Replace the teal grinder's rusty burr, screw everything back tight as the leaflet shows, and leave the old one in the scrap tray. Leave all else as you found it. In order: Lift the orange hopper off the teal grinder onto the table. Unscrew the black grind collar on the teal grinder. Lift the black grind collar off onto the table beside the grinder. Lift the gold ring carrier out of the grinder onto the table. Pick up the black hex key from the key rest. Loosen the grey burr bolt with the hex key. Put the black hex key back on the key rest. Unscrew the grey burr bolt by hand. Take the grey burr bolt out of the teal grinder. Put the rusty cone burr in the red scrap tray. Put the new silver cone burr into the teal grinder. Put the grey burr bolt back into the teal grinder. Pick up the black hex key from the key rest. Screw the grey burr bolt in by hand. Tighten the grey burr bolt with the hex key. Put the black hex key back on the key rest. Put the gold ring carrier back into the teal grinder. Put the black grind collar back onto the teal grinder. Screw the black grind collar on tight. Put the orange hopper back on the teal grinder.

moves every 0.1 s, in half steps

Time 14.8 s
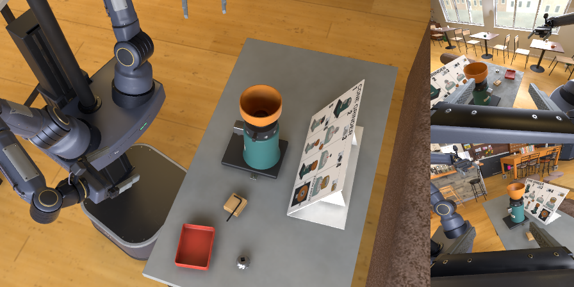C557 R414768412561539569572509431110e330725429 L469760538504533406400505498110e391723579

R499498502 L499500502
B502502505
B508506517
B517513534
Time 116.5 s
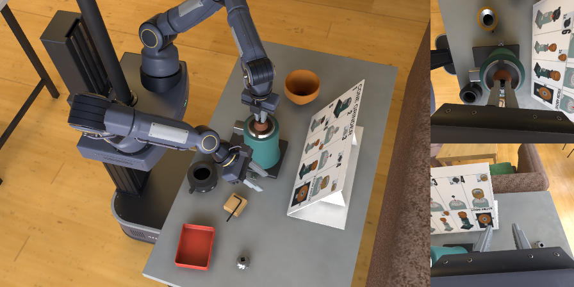C557 R507813415566572479469500405040e402728424 L508819476500600500592500461009e487749551

L500498503498394499500
L500496503500432500500
L499494504501474498500
hold
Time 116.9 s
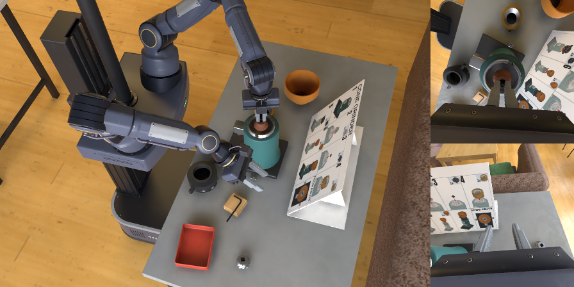C557 R507813415566572479469500405040e402728424 L508819476500600500600500501009e485746550

L499496504
L499498502500500500500
hold
L497496503
L497486503
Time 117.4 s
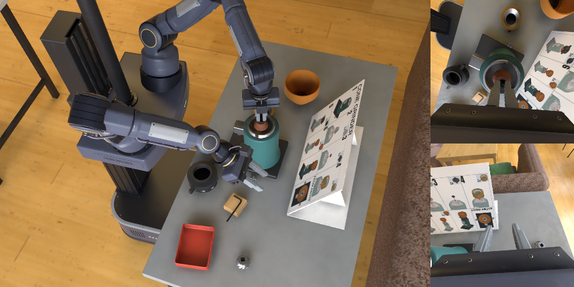C557 R507812415566572479469500405040e402728424 L508819476500600501600500501009e484746550

R499498504500500500515 L497472503
R497498513500498500500 L502454504498502499500
R495496527500494500500 L507444511499506494500
R494492555499490502500 L524452528500516487500
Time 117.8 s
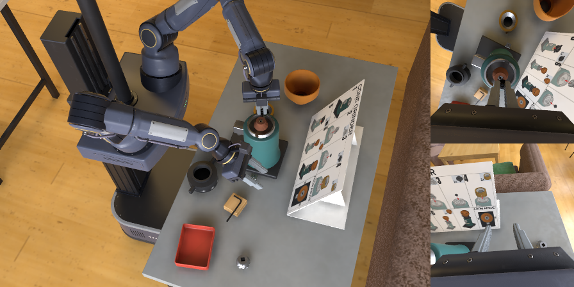C557 R506812418566572480472500404051e401728425 L510809478503600500600497498009e482743551

R492492582499486502500 L539468543501526480500
R491490604500482500500 L549480554501532477500e496488549
R488490615502480501500 L547482553501534477500
R487490619500480503500 L547482553502534476500
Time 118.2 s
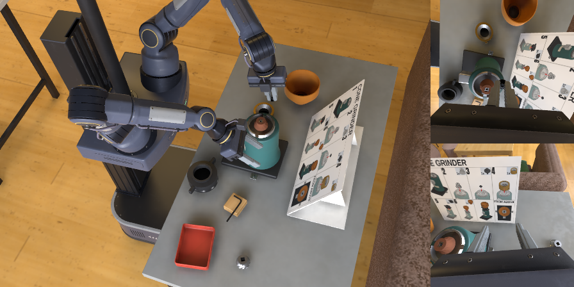C557 R505811436568573488482500402055e401726428 L518806486516599499596484479009e481740560

R488490620500480503500 L547482553502532476500
R488490620500478500500 L547482550501532474500
R488490620502478501500 L549480551501532474500
R487490606500482503500 L546480551502532476500
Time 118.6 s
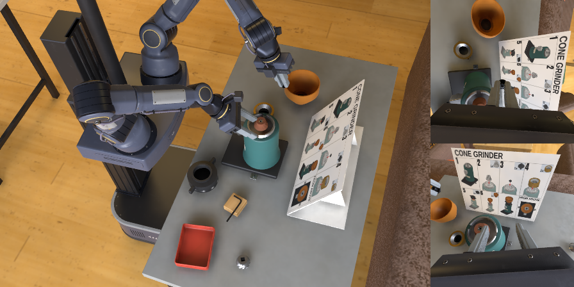C557 R503808463568574499498500400055e404725430 L530802498534594493583466455009e477736571

R488492592500484503500 L547480550501534477500
R490494568500488500500 L547480550499534476500
R495496543500492500500 L546480548499532476500
R496498520 L541482545501530477500
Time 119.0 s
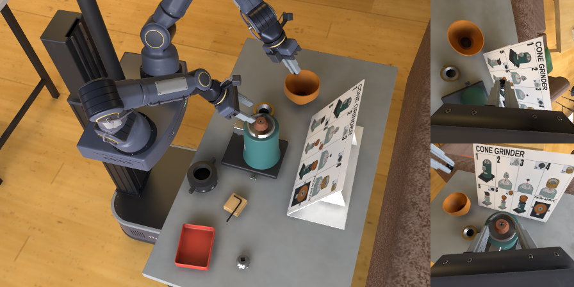C557 R502808475567574503505499400055e408726431 L539798507545588485566455439009e472734582

L536484538501526480500
L527488527500518484500
L514492517501512490500
L506494508
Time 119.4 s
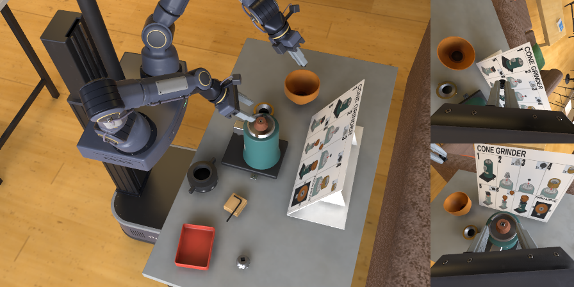C557 R502808476567574504506499400055e409726431 L545796513552582478550449430009e469734588

hold
hold
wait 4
R498498499 L496500499
hold
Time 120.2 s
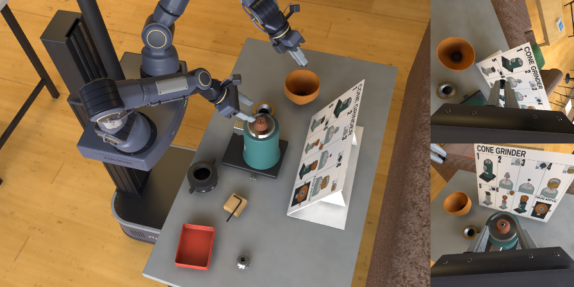C557 R502808476567574503506499400055e409726431 L545796513552582478550449430009e469734588

hold
R497500500
hold
R500504500
R506512502
R513524503501498498500
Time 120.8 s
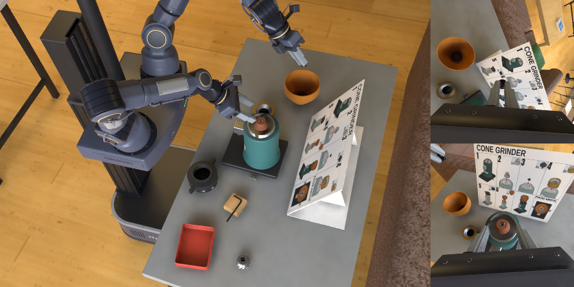C557 R502809476567574504506499400055e410726431 L545796513552582478550449430009e469734588

R517536504
R520540504
R520536504
R519534503e546524489
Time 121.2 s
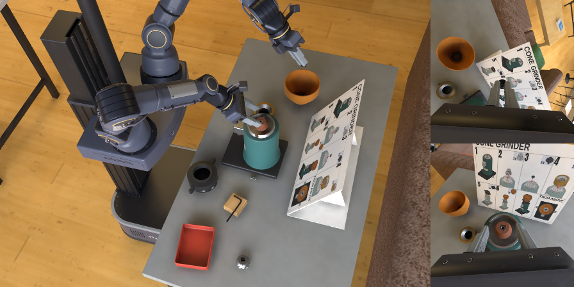C557 R507817477567574505507500400055e419730430 L545796513552582478550449430009e469734588

R517530501e541524488
R513524500
R508514499
R502506501500500500500
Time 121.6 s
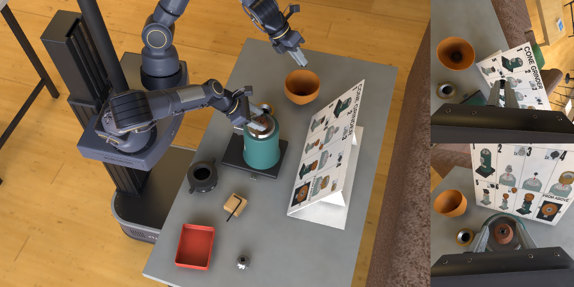C557 R510822477567574505507500400055e426733428 L545796513552582478550449430009e469734588

hold
R497500500
R497500500500500500460
R497500500500500500460
R499498502500500500460
hold
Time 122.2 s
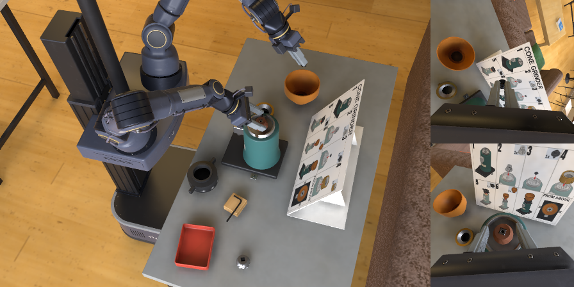C557 R510822477567574505507500400055e426734428 L545796513552582478550449430009e469734588

R498498499500500500460
R498500499500500500462
hold
R497500500
R497498500
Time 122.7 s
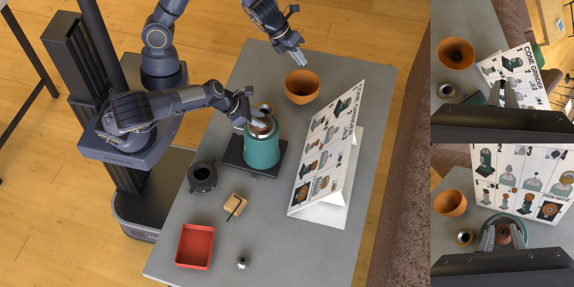C557 R510822477567574505507500400030e426734428 L545796513552582478550449430009e469734588

R497490500
R497478500
R499462502
R498454499
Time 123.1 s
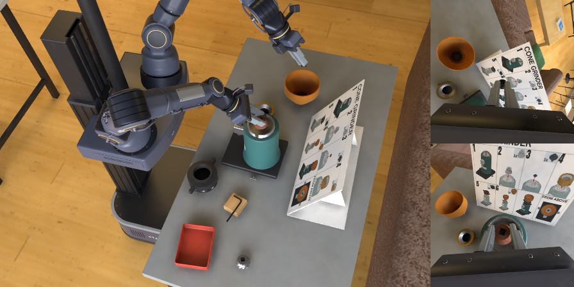C557 R510819477567574504507500400030e424732428 L545796513552582478550449430009e469734588

R495458481500504500500
R492476457500512500500
R491506427501518498500 L497498500
R489532404500524500500
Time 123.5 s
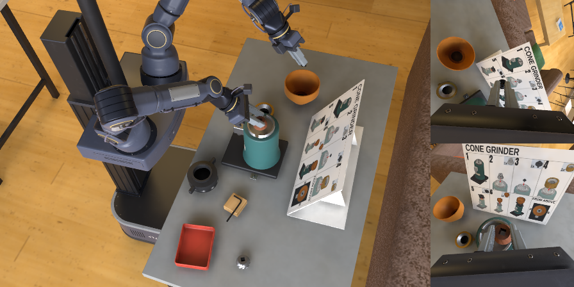C557 R509814469567574500499500400030e416729428 L545796513552582478550449430009e469734588

R486548395500526500500
R485548393498528499500
R482548397498528499500
R478548395500528500500e499518470
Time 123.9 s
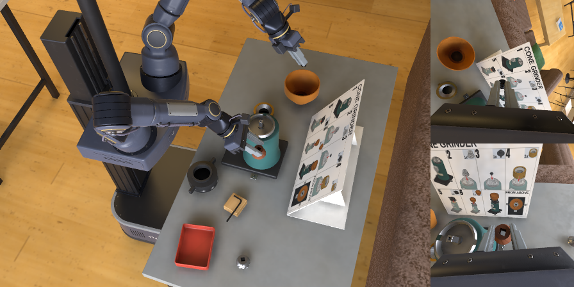C557 R506824447566574487481500402030e415731425 L545796513552582478550449430009e469734588

R470548399500528500500
R462546408500528500500
R452544413500528500500
R444544417500526500500
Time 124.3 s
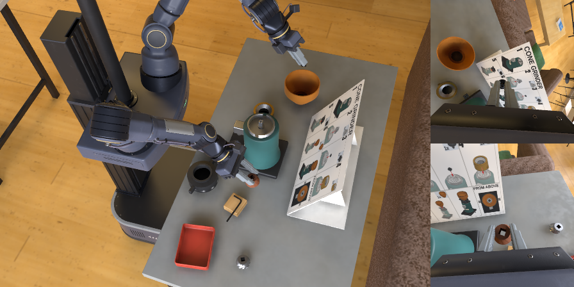C557 R499834427562574475462501408030e413734419 L545796513552582478550449430009e469734588

R435544422498526499500
R428544430498528499500
R420542436499528502500
R414540438499528502500
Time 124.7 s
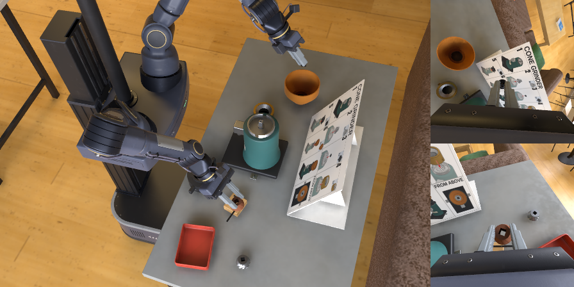C557 R485843412556574463445501417030e409738413 L545796512552582478550449430009e469734588

R405542439500528500500
R405542442500526500500
R404542440500526500500
R405540442500528500500
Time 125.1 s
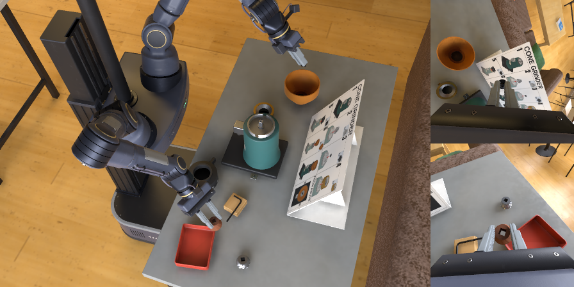C557 R466852400548574453430501429030e402742408 L545796512552582478550449430009e469734588

R415536449500526500500
R425532456499522502500
R448520469499514502500
R466512482500510500500
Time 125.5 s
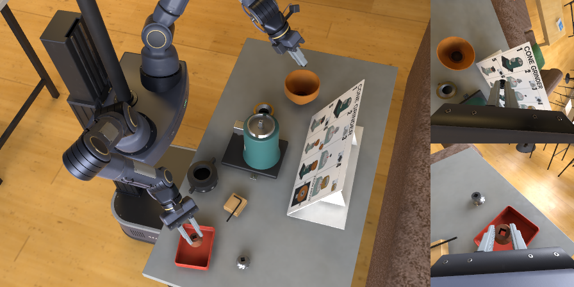C557 R451859391540574446420500440030e396746403 L545796512552582478550449430009e469734588

R484504494
hold
hold
hold
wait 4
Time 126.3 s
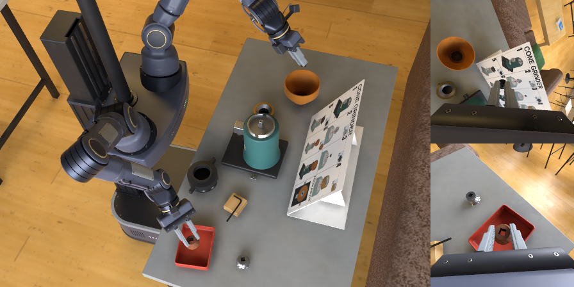C557 R449860390539574446419501442030e395747403 L545796512552582478550449430009e469734588

R500504503
R500512503
R500524503499500502500
R499532502
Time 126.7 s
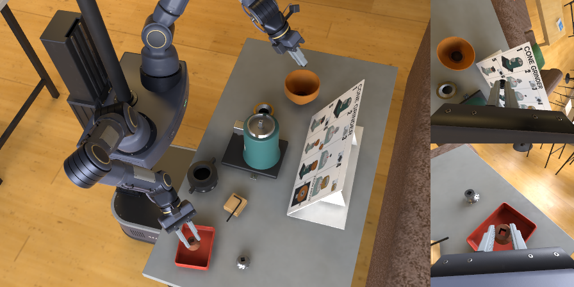C557 R449864390539574445419500442030e397750400 L545796512552582478550449430009e469734588

R500534503
R500532503
R499522502
R499514502498500499518
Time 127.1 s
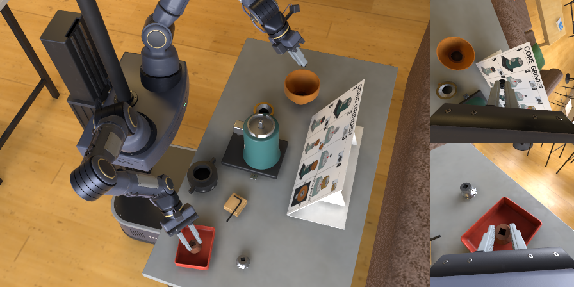C557 R449870390539574445419500442030e399758395 L545796512552582478550449430009e469734588

hold
R499500502500500500500
R499498502
hold
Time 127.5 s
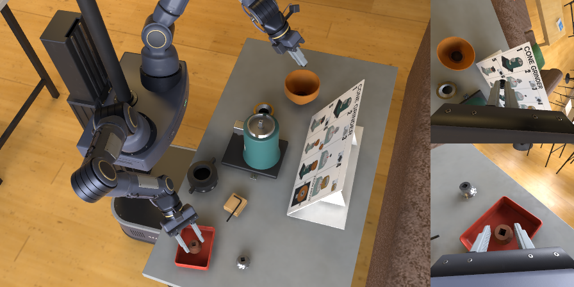C557 R449871390539574445419500442048e399759394 L545796512552582478550449430009e469734588

hold
R499496502
R495490506
R491480511
R486462520
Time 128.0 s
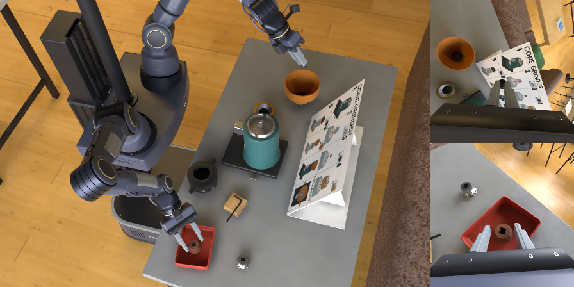C557 R449869391539574445419500442048e398758395 L545796512552582478550449430009e469734588

R482448524500500500507
R487440525
R499444517
R531460494498498499500
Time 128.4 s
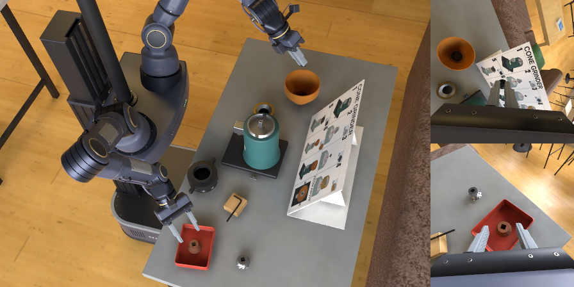C557 R446859395539574445419499442055e396746404 L545796513552582478550449430009e469734588

R561478470497496497500
R587494452497494497500
R597502446
R600504456497496497500
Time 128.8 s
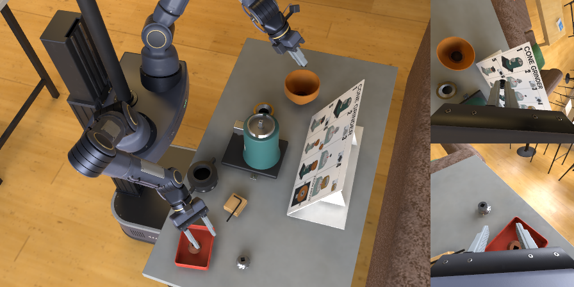C557 R462856387541573445421499439055e402745404 L545796512552582478550449430009e469734588

R601504470497494497500
R589506491
R567506504498496499500
R536504510
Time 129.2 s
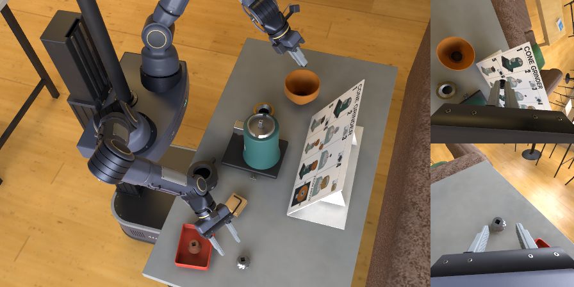C557 R481857383544571445422499437055e412751402 L545796512552582478550449430009e469734588

hold
R499496502498500499500
hold
hold
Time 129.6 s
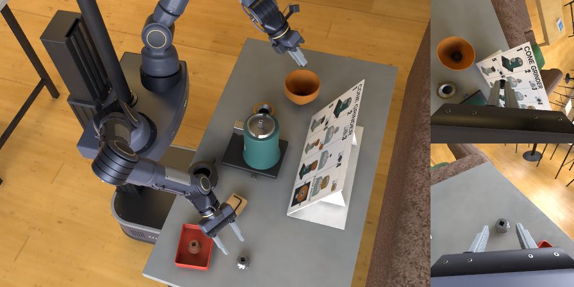C557 R482857383544571445423499437055e413752402 L545796512552582478550449430009e469734588

R503506497
R509516492e506524487
R514530486
R520536483
